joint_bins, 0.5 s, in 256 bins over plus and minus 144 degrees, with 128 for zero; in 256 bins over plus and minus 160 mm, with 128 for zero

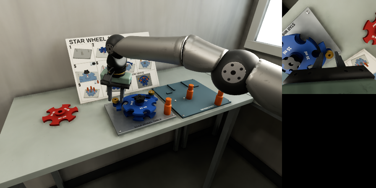R joints 1 71 21 26 -20 76 -117, 803 51 57, 14 1 -99, 81 58 12, 37. Torso joints 506. Base. Camera 336 399 422, 58 -63 -51, -73 -68 0

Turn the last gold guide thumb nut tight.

128 128 129 129 127 128 113 1 128 128 128 128
